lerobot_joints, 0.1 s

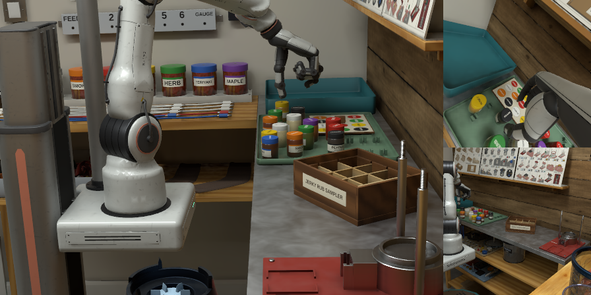R joints -53 4 103 -42 49 35, 469 448 117, 4 1 -100, 92 38 4, 41, tips 22 18 176, 23 99 157, 9 62 106, -14 57 94, -30 55 84. Torso joints 368. Base. Camera 410 -1591 509, -8 96 -26, 100 7 -4
{"j1.pos": -52.9, "j2.pos": 4.5, "j3.pos": 102.8, "j4.pos": -42.3, "j5.pos": 48.5, "j6.pos": 34.6, "grip.pos": 30, "thumb_x.pos": 21.6, "thumb_y.pos": 18.2, "thumb_z.pos": 176.2, "index_x.pos": 23.4, "index_y.pos": 99.2, "index_z.pos": 156.5, "middle_x.pos": 9.0, "middle_y.pos": 62.0, "middle_z.pos": 105.6, "ring_x.pos": -14.2, "ring_y.pos": 56.9, "ring_z.pos": 93.9, "little_x.pos": -30.0, "little_y.pos": 55.1, "little_z.pos": 84.3, "t1.pos": 368.3, "forward.pos": 0.0, "left.pos": 0.0, "turn_left.pos": 0.0}

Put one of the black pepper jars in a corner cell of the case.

{"j1.pos": -55.8, "j2.pos": 6.4, "j3.pos": 100.7, "j4.pos": -51.7, "j5.pos": 56.6, "j6.pos": 46.4, "grip.pos": 21, "thumb_x.pos": 23.6, "thumb_y.pos": 32.2, "thumb_z.pos": 155.2, "index_x.pos": 23.5, "index_y.pos": 99.3, "index_z.pos": 156.6, "middle_x.pos": 9.0, "middle_y.pos": 62.0, "middle_z.pos": 106.3, "ring_x.pos": -14.3, "ring_y.pos": 57.0, "ring_z.pos": 94.5, "little_x.pos": -29.6, "little_y.pos": 55.1, "little_z.pos": 84.3, "t1.pos": 368.3, "forward.pos": -0.1, "left.pos": 0.0, "turn_left.pos": 0.0}
